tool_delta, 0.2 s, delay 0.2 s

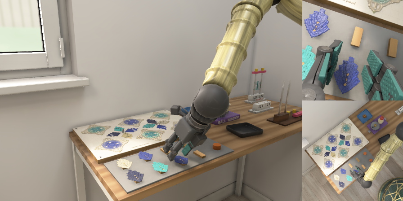R 83 346 662, -30 83 47, 84 -1 54, 47. Base. Camera 390, 0 27 96, 100 0 0

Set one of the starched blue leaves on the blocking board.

R500500500500500500484 B500500500
